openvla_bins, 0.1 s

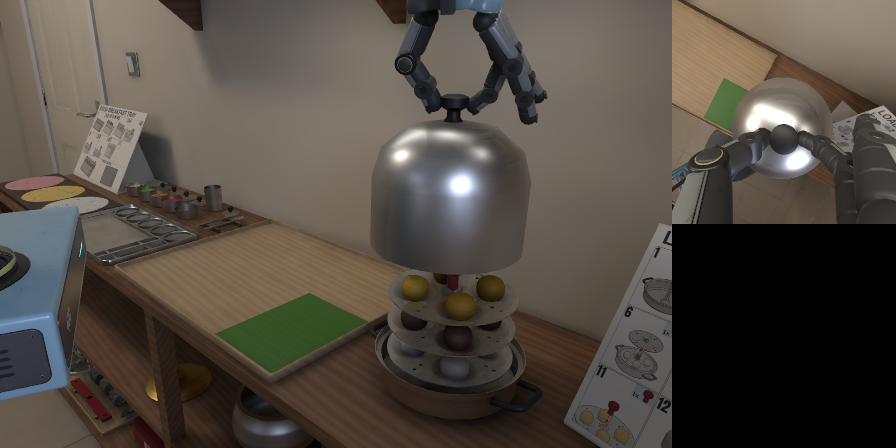R 157 -167 692, 11 82 56, 93 11 -34, 31, tips 0 -28 175, 30 102 174, 0 26 177, -30 95 177. Camera 1328, -1 -94 -34

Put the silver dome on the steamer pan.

130 131 127 128 128 128 27 128 128 128 128 128 128 128 128 128 128 128 128
